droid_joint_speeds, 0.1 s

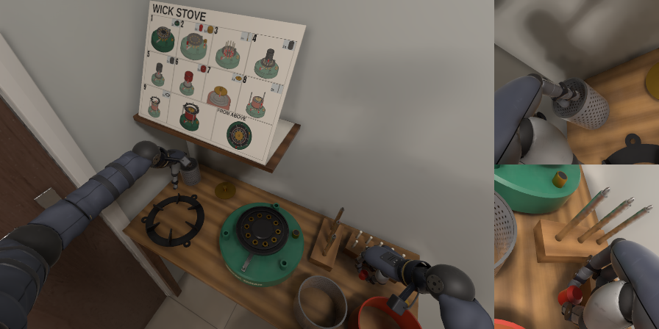R joints -11 29 -1 110 45 -63 -29, 417 -265 91, 0 -1 -100, 81 59 0, 3, tips 15 34 124, 19 61 125, 6 43 66, -10 41 58, -21 40 53. L joints 37 40 -39 72 42 -50 16, 644 347 132, 0 0 -100, -100 4 0, 94, tips 15 8 124, 24 -102 126, 6 -102 126, -10 -40 66, -22 -39 60. Torso joints 827. Base. Camera 129 14 770, 68 12 -72, 18 -98 0

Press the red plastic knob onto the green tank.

[0.24, -0.05, -0.46, 0.29, -0.05, -0.31, 0.01, 1.00, 0.000, 0.000, 0.000, 0.000, 0.000, 0.000, 0.000, 0.000, 0.000, -0.004, 0.008, -0.014, 0.000, 0.000, 0.000, 0.00, 0.00, 0.00, 0.00, 0.00, 0.00, 0.00, 0.02, 0.000, 0.000, 0.000, 0.000, 0.000, 0.000, 0.000, 0.000, 0.000, 0.000, 0.000, 0.000, 0.000, 0.000, 0.000, 0.000, 0.000, 0.000, 0.00]
